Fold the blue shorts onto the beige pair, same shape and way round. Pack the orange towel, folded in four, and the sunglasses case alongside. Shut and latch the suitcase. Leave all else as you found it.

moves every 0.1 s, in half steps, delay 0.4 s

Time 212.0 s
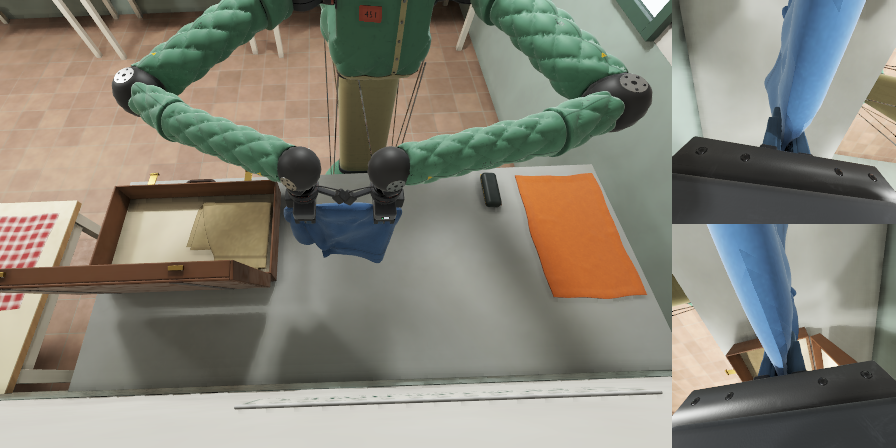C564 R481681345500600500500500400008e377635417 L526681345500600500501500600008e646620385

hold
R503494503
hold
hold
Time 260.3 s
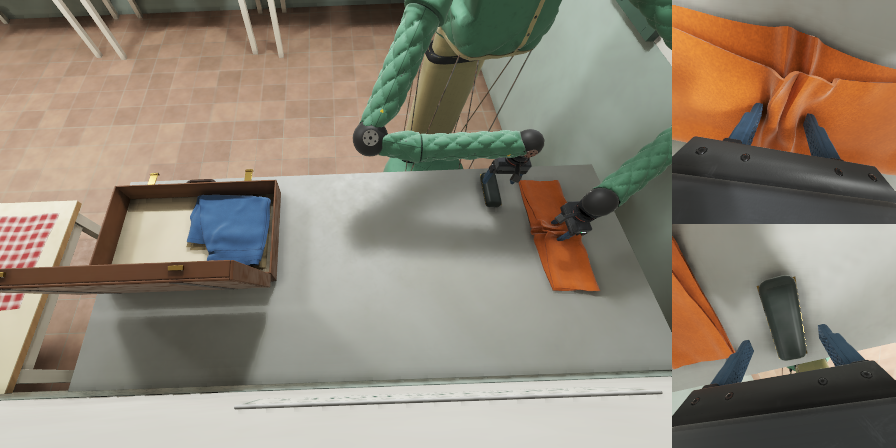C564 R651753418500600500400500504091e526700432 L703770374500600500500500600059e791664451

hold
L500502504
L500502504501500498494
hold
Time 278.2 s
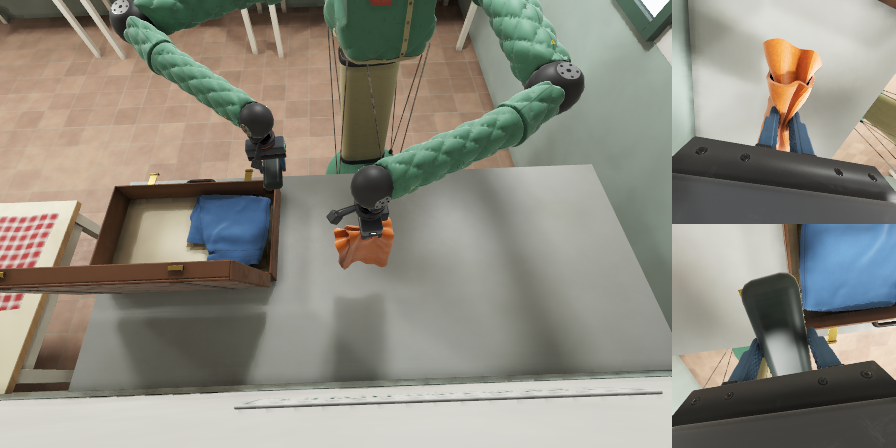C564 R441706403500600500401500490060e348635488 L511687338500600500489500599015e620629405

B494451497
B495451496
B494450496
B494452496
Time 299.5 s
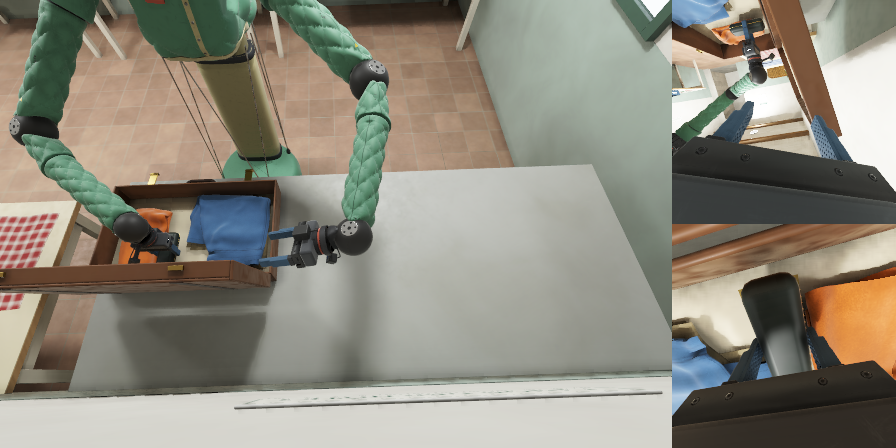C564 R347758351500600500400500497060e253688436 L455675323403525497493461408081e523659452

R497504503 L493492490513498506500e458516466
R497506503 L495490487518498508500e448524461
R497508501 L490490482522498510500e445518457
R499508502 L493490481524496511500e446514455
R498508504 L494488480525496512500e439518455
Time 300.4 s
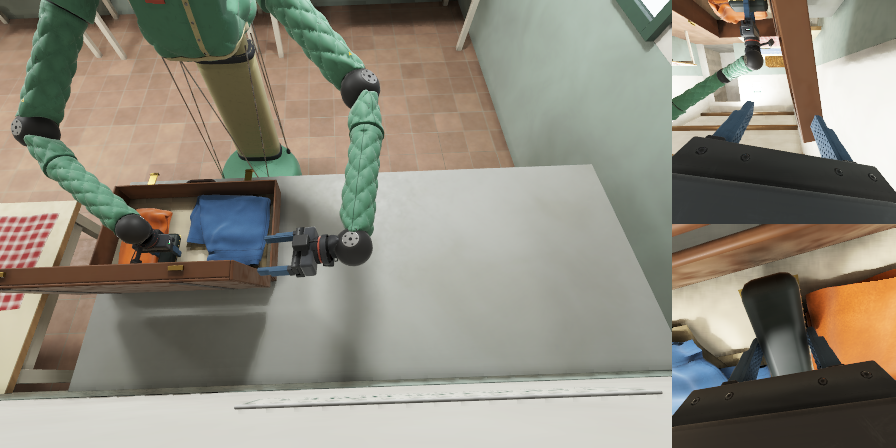C564 R347761351500600500400500497060e254689437 L454673317401516499498481402081e513664445

R497508503 L492490479526496510500e435502455
R497508503 L493490481524496511500e436504458
R499506502 L493490486520498509500e438498457
R499506502 L493492490515498507500e451490462
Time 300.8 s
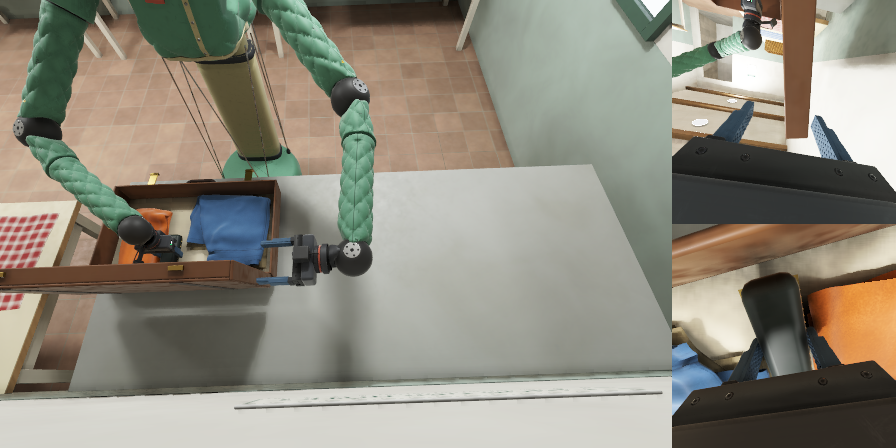C564 R347763351500600500400500497060e254690437 L453672312400508499501500400081e506667440

R499506502 L496494494509498504500
L499496497505498502500
hold
hold
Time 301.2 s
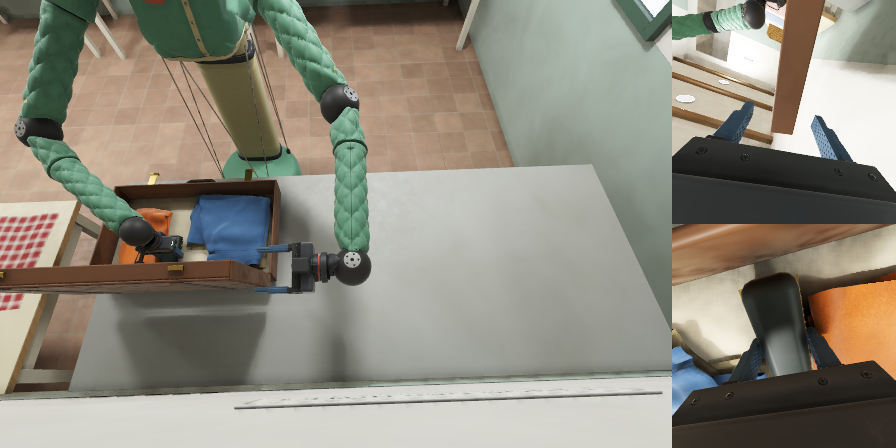C564 R347765351500600501400500497060e255691437 L452670307400501498502517402081e499668436

hold
R500506504
R500510504
R498496504500500500500 L495494506
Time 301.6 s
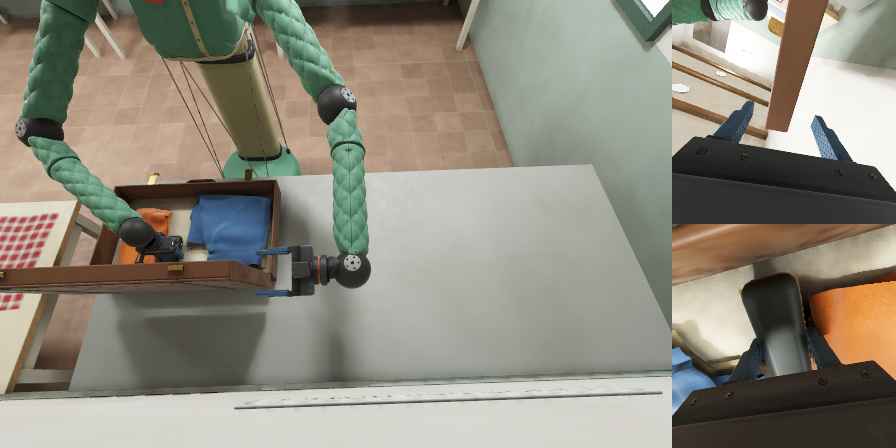C564 R347765351500600501400500497060e255691437 L452670306400499497503521402081e499668436

R500492504498500499500
hold
hold
hold
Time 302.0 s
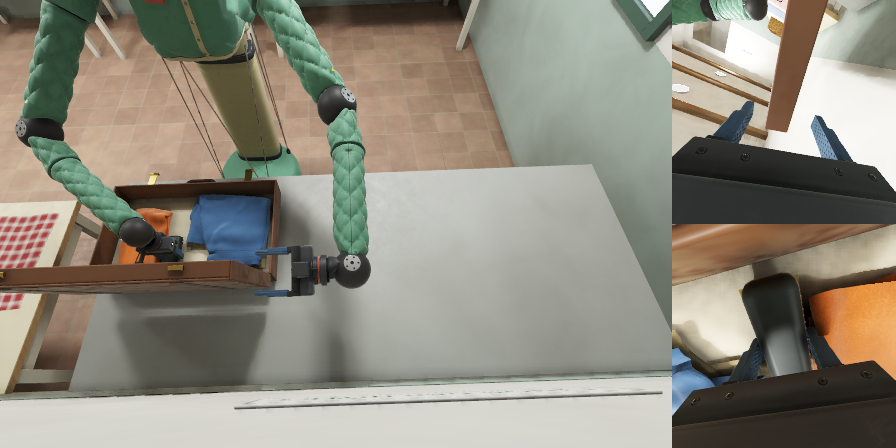C564 R347766351500600501400500497060e255691437 L452670306400499497503521402081e499668436

L498496504
hold
R501498503499502502500
R502500501
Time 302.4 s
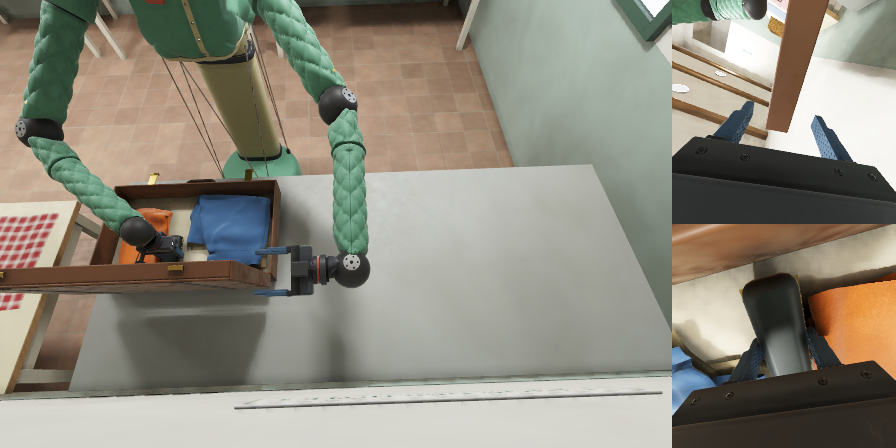C564 R347765351500600500400500497060e254691437 L452670306400499497503521402081e500668437

R499502502
R499500502
R499500502
R499500502
hold
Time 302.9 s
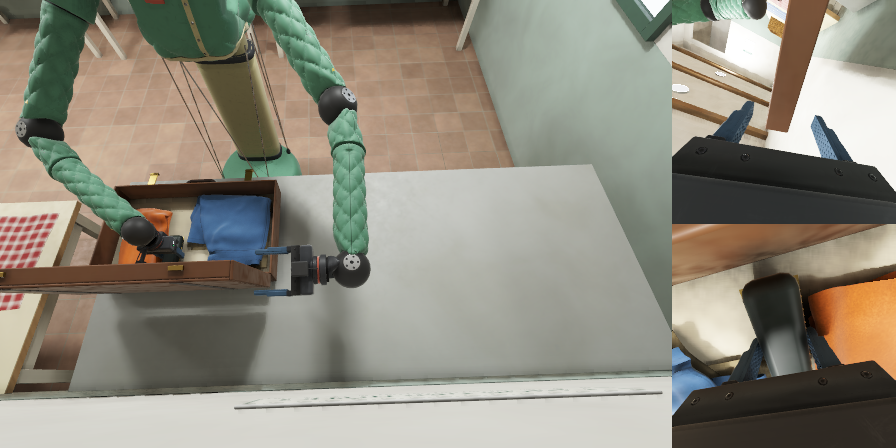C564 R348766351499600500400499498060e255691437 L452670306400499497503521402081e499668436

R499500502
R499500502
R499500502
R499500502
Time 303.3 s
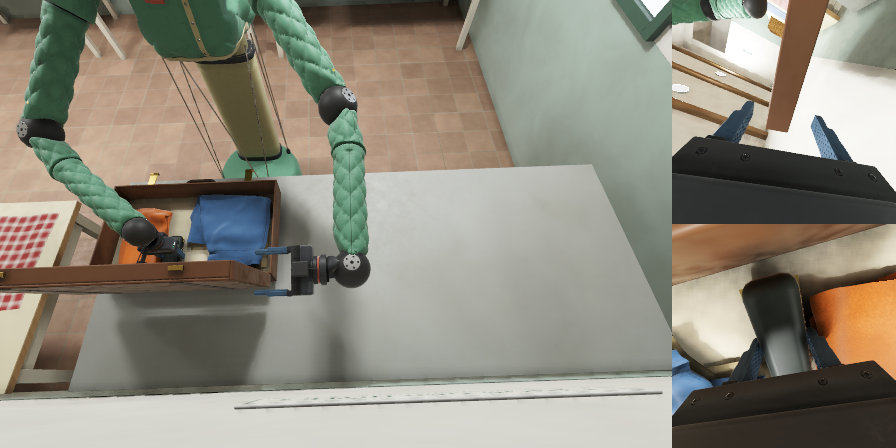C564 R348767351499600500400499498060e255692437 L452670306400499497503521402081e499668436

hold
R498500504
R498502504
R499496502500500500500 L495494506
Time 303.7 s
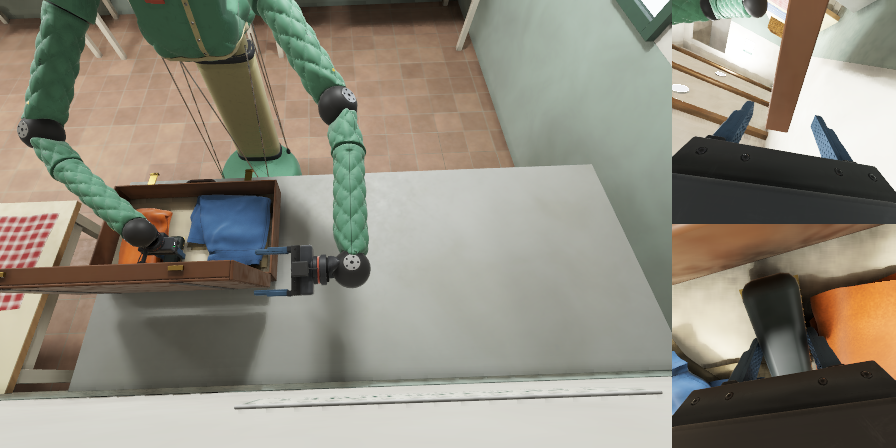C564 R348767351499600500400499497060e255692437 L452670306400499497503521402081e499668436

hold
L498496504
hold
hold
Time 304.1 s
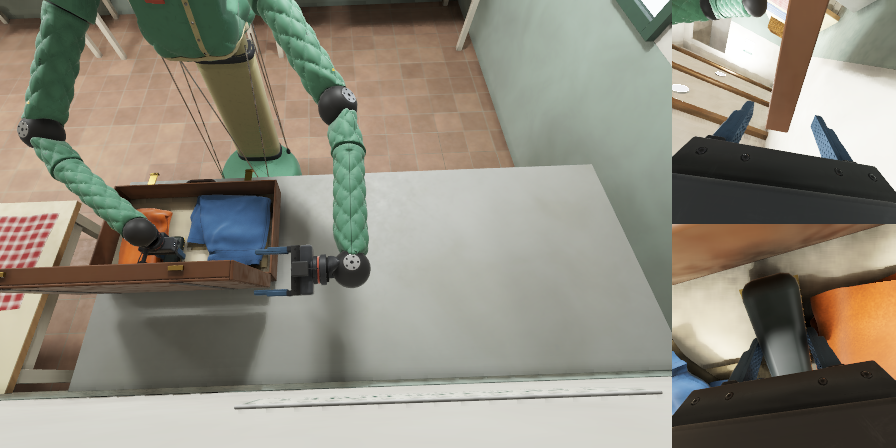C564 R348768351499600498400499497060e255692438 L452670306400499497503521402081e500668437

R497496503
R497496503501500498510
R499498502501500498506
R499498502503500499510
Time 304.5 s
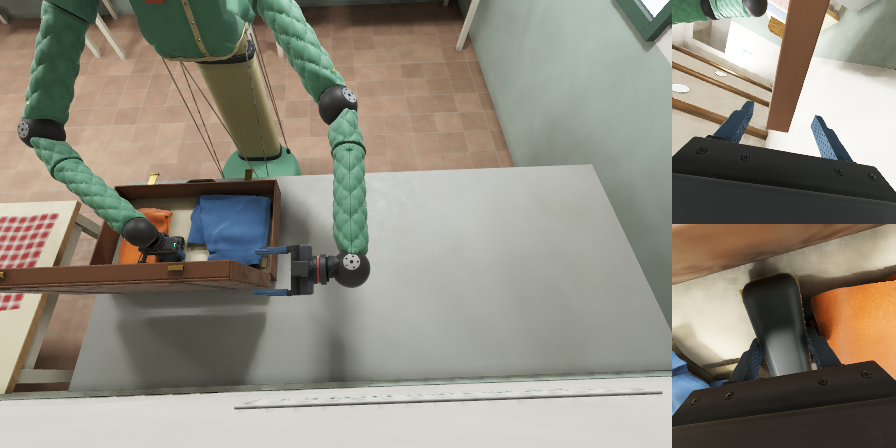C564 R348767351499600499400499497060e255692438 L451670306400499497503521402081e500668437

hold
R501496503
R501488503
R499476502
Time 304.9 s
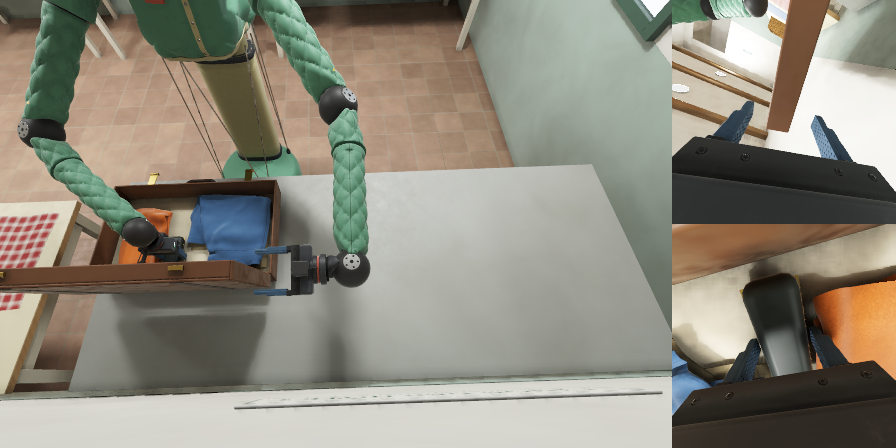C564 R348768351500600500400500497069e255692438 L452670307400499497503521402081e500668437

R499462502
R498450504500500500503
R497436507
R495424515501500498506
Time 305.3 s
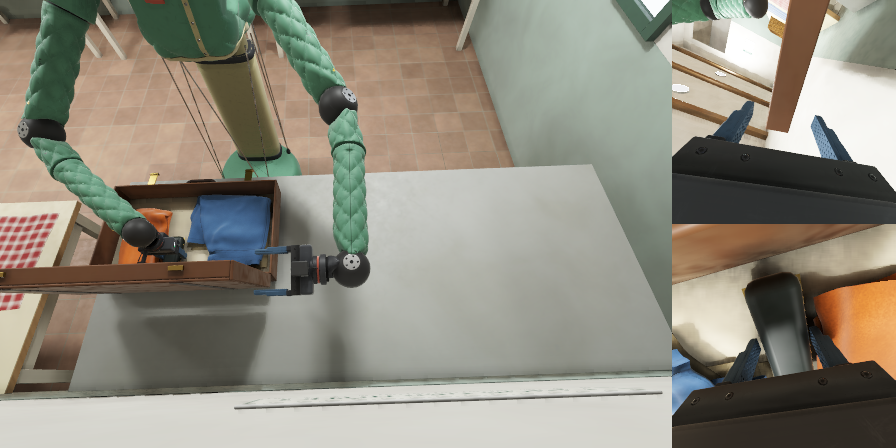C564 R348765351500600500400500497070e255691437 L451670306400499497503521402081e500668437

R495414526e484472491
R492408538500500500504
R490410550
R491414564
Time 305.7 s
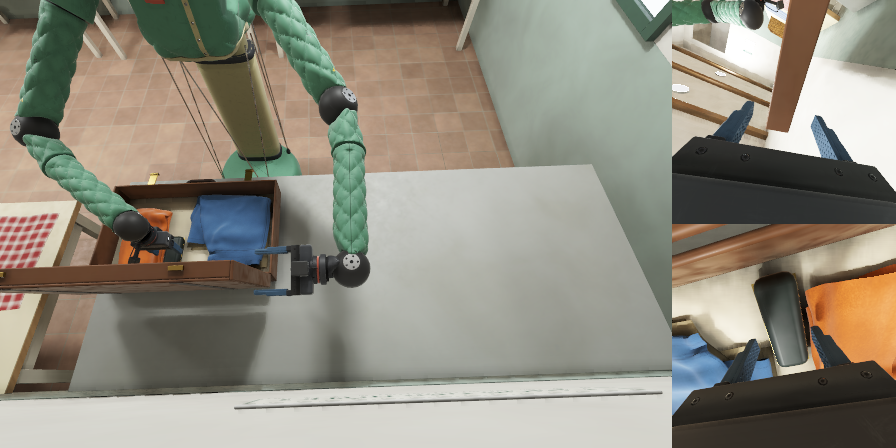C564 R348752353501600500400501497076e252688437 L452670307400499497503521402081e500669437

R489420572
R488428580
R487436586e467486514
R486444584e470486513
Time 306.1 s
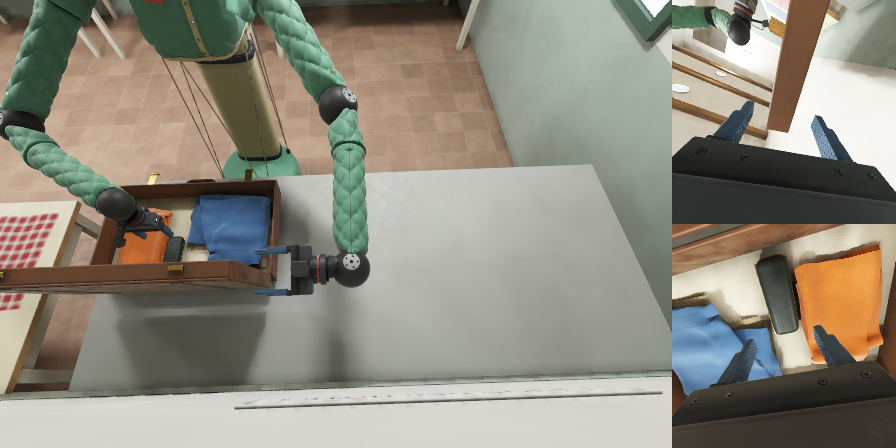C564 R346733363501600500400501497080e243682438 L451670307400499497503521402081e500668437

R488454576e477490512
R492466562
R494476548
R497484531
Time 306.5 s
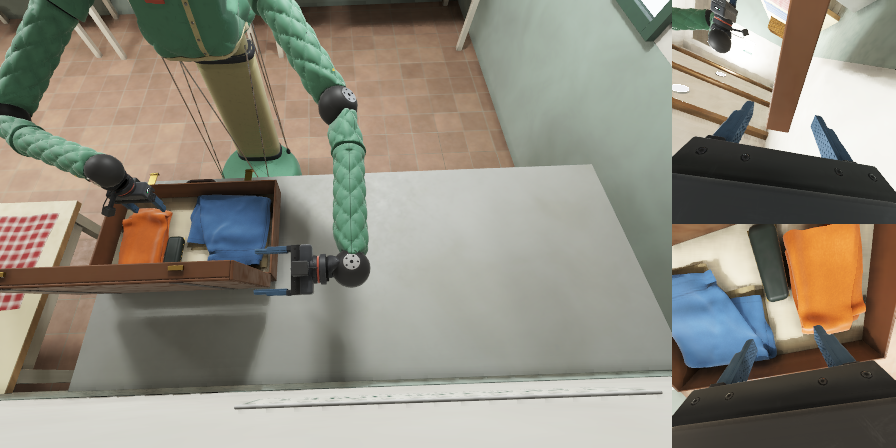C564 R344719381500600500400500497080e233678442 L452670307400499497503521402081e500668437

R499492517
hold
hold
R499498506496498498497 L496496505
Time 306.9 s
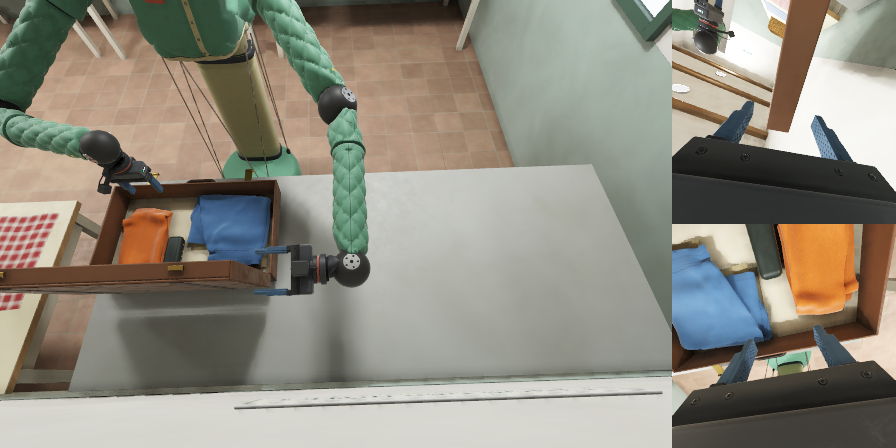C564 R343714391501600500400501497080e229677445 L452670307400499497503521402081e499668436

R503500512492498499489 L495496506500500500497
R508502521485496500500 L493496506
R510506526480492500488 L491496505
R513508530477490498500 L489496504498500499497
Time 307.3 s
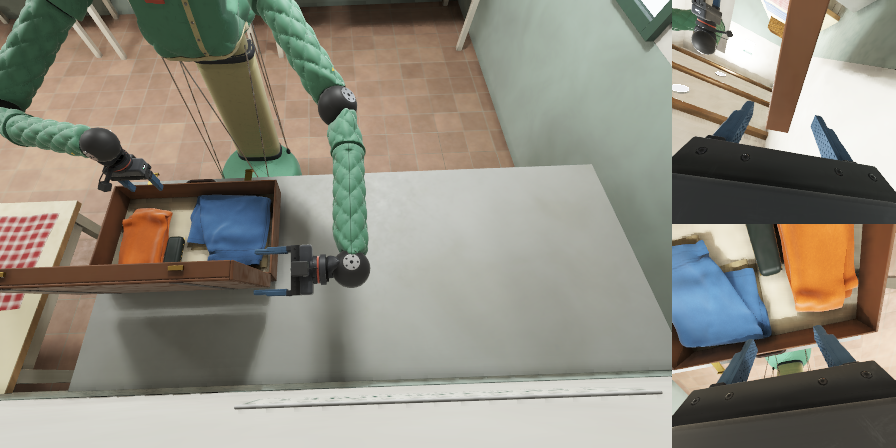C564 R343714392501600499400501497080e229677445 L451670306400499497503521402081e499668436

R514510533473490497491 L489496504498500499497
R516512533473490497500 L487496505
R516512532473492497491 L485496504
R518514532473490497500 L486496502
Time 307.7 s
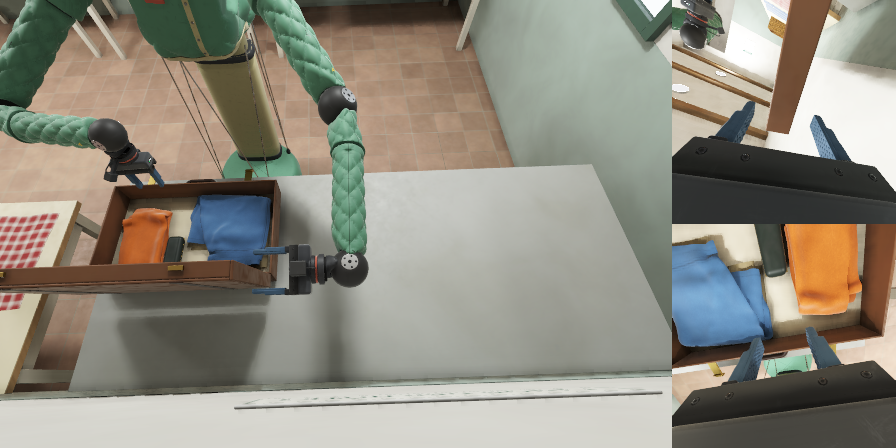C564 R346715397502599486400501492060e227679448 L450670307400499497503521402077e499669437

R518512532473490497491 L486496502501500498496
R516514532474490495500e492516518 L486498502
R518516532475490493491e490516522 L485496504
R518518532475490493500 L483496503
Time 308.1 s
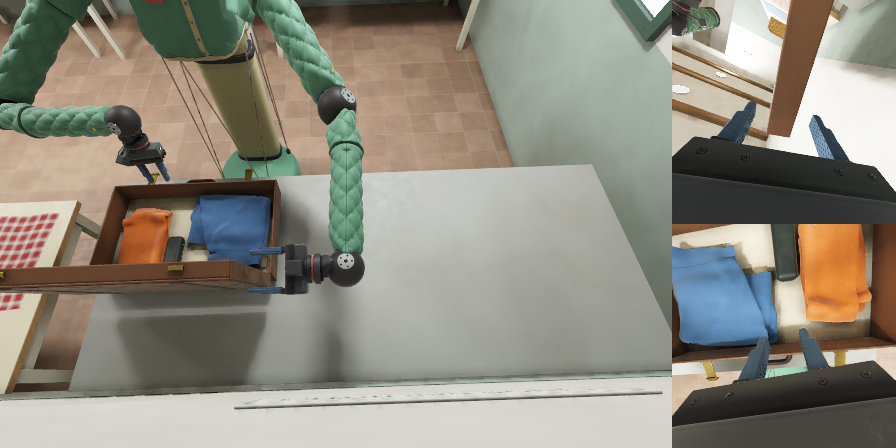C564 R350719404506594466401500484042e225682452 L448670307400500497503520402075e499670437

R519520535473490492491 L481496502500500500496
R518520532472490494500 L480498504
R519522531472492494494 L483496503500500500496
R519524531475492493500 L484496501
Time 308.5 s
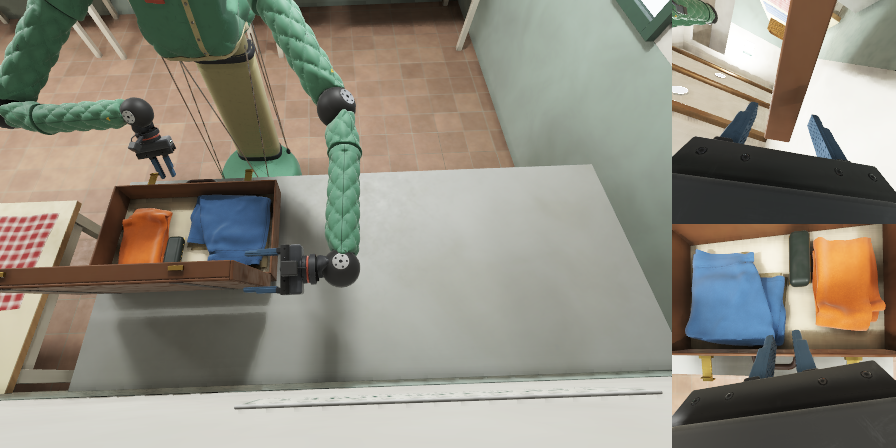C564 R354723410513585449403501477024e223686458 L445670307400500497503521402071e498670436

R519526531476490491500 L484496501500500500497
R516528527476490491500e493522530 L486496502
R515528525477492492492 L488496503
R511520518485494493500 L489496504
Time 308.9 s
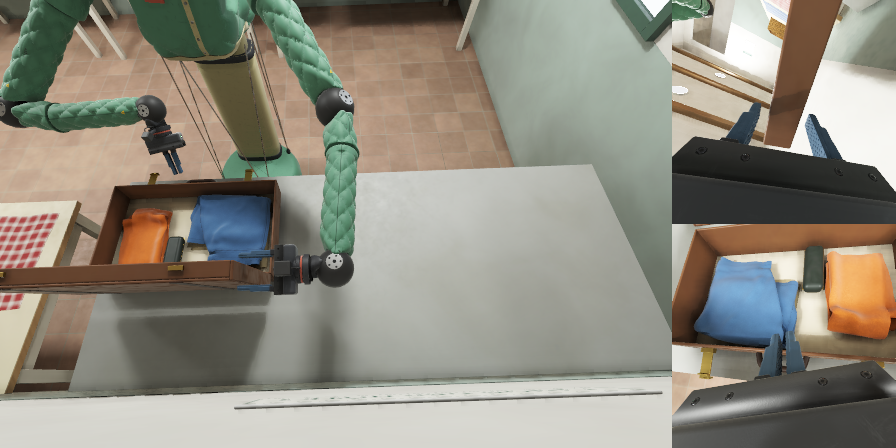C564 R359728417521572434405500470007e222694465 L441670307400500497502521402063e497671436

R507512514491496496500 L492496503
R503506508495498498500
hold
hold
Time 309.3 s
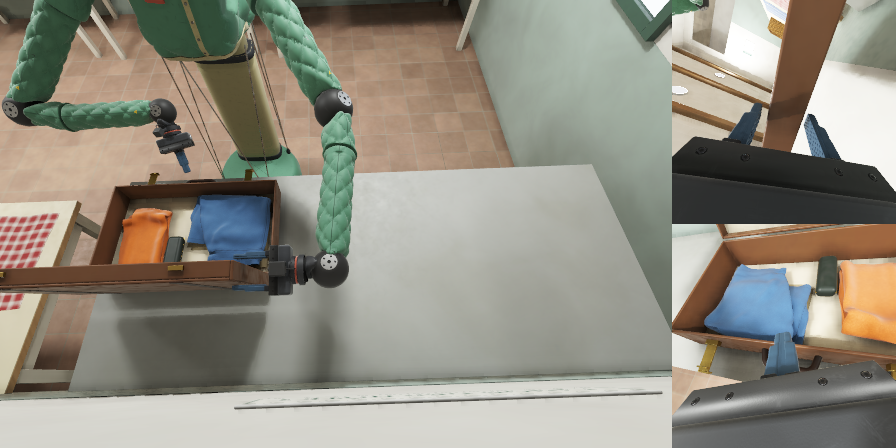C564 R362734422529560425407500464000e221699472 L439670307400500497503521402060e496671436

hold
L498496504498498499488
L498494504
L498494504499500502483
hold
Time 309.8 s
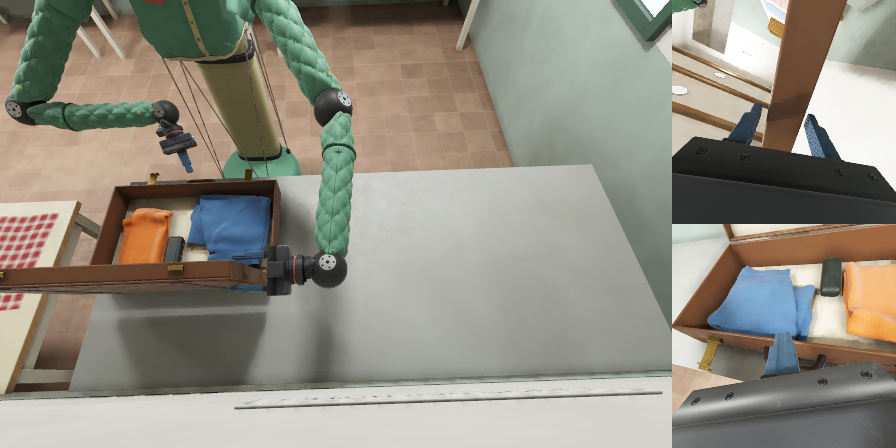C564 R363735422530558424407500463000e221700473 L438670306400500497502521402060e496671436

L498496505
L498494510498500499500
L498494514496500498500
L499492517496500500500
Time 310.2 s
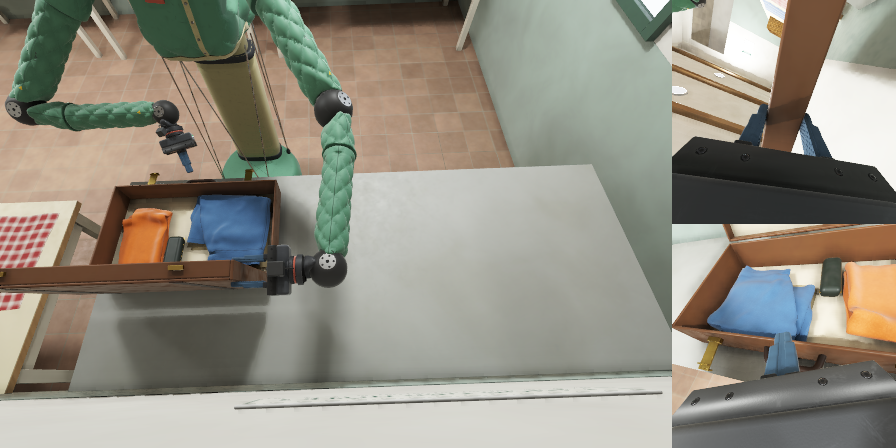C564 R363735422530558424407500463000e221700473 L438670306400499497503520402044e496672436

L499492517496500500500
R498498504 L497494516496500500500
L497494516494500499500
L497494516
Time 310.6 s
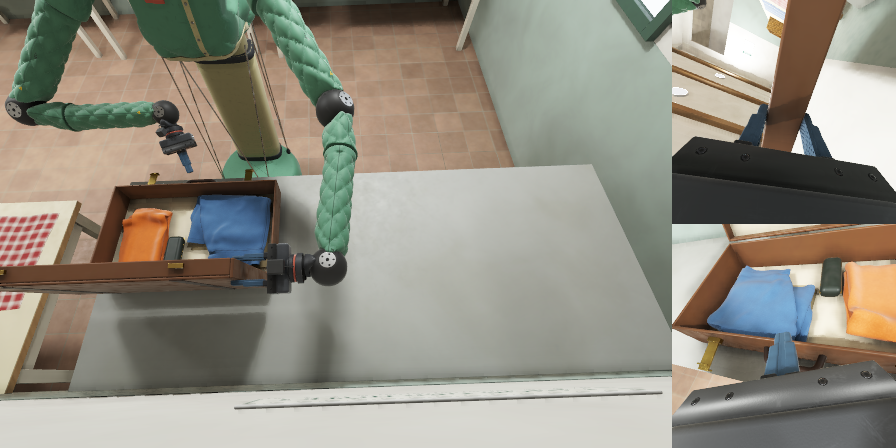C564 R363735422530558424407500463000e221700473 L438670308400500497503519402044e498673438

L498494514496500500500
L498494514496500500500e494494493
L498494514e493494492
L498496510498500499500
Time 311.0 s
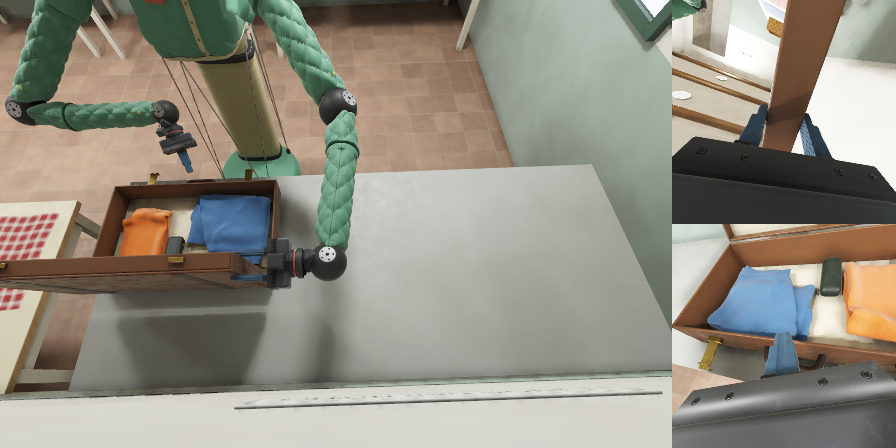C564 R363735422530558424407500463000e221700473 L438669311400500497503515401044e500674440

L498496505
hold
hold
L498494519494500499500
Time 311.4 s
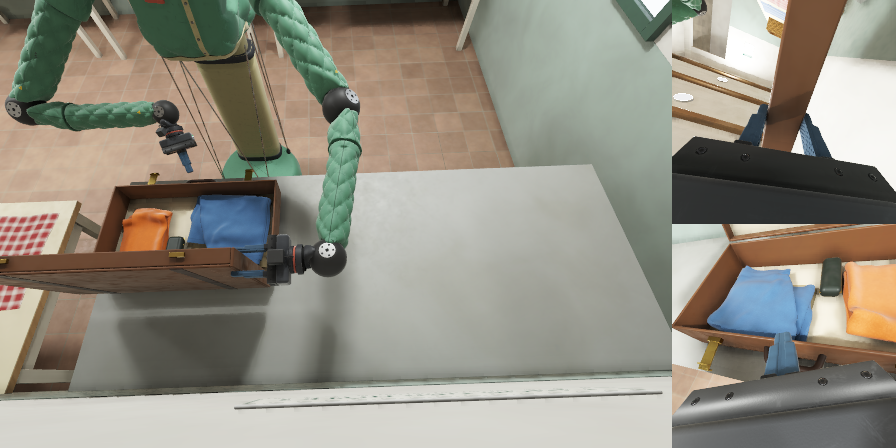C564 R363735422530558424407500463000e221700474 L438669312400500497503513401044e502675442

L498492534489502499500
L499490546485502500500
L498490552483500499500
L499492561480500500500
L498494567478500499500e526524538
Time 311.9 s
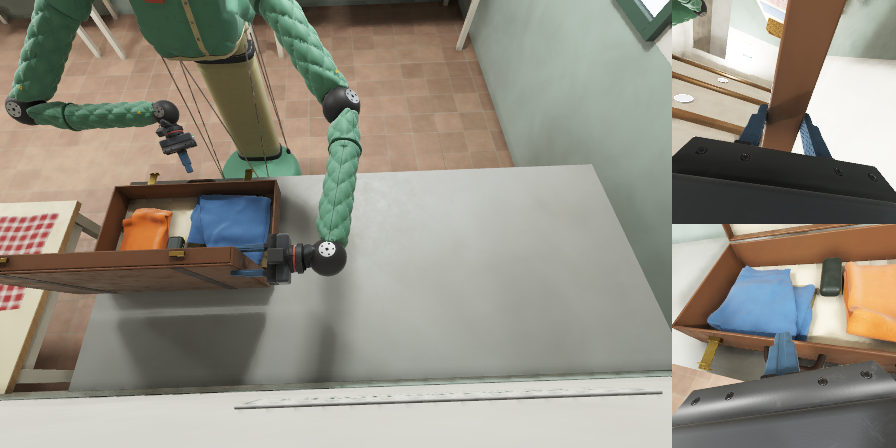C564 R363735422530558424407500463000e221700473 L438668314400500497503510401044e504676444

L496498571476500500500e531520543
L498500572474500499500e527522543
L497504573475502497500e522526543
L497508573474502499500e520526544
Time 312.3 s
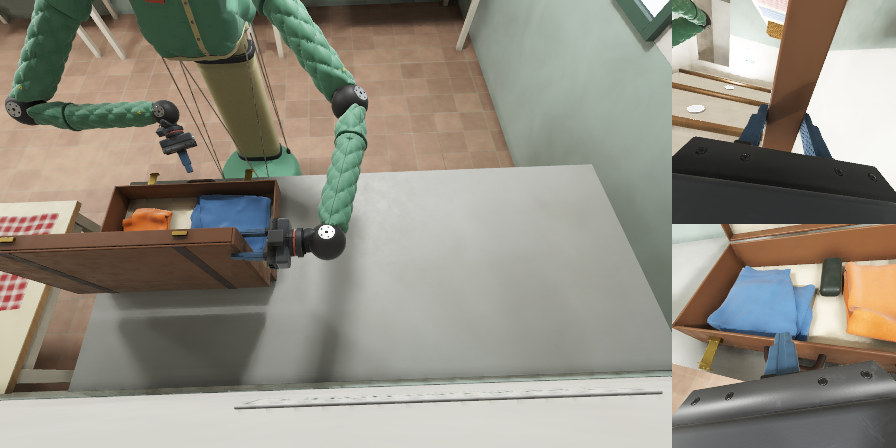C564 R363735422530558424407500463000e221700474 L438667326400500497503497400044e513681454

L496510571476500500500
L497514569476500500500
L496518571474500499500
L496520571477500498500
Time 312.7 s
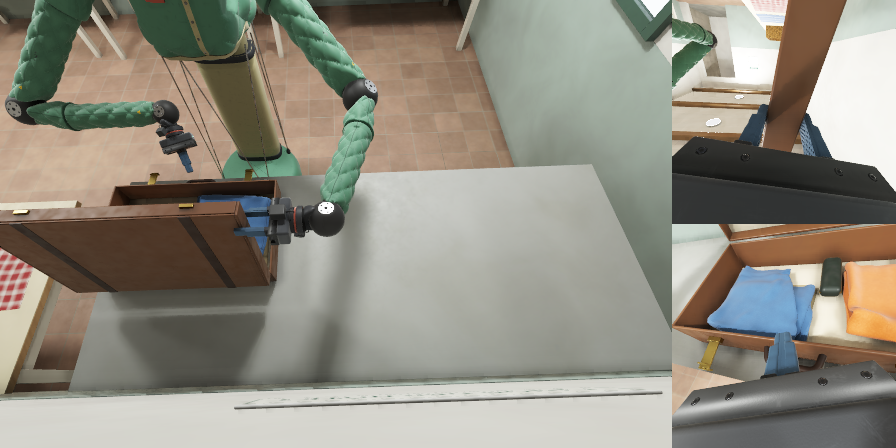C564 R363735422530558424407500463000e221700473 L437668341400500497503477403044e521686467

L498524567477502498500
L496526566474502499500
L498528563476500500500e510522546
L498532563476500500500e510520546
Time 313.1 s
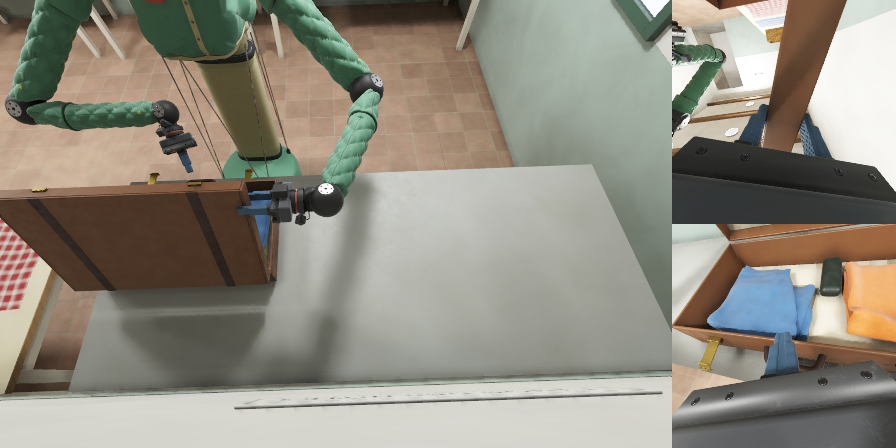C564 R363735422530558424407500463000e221700473 L437672356400500496503459409044e526692480

L497534560476502500500
L497538560474502499500
L496540557477500498500
L497542556477500498500
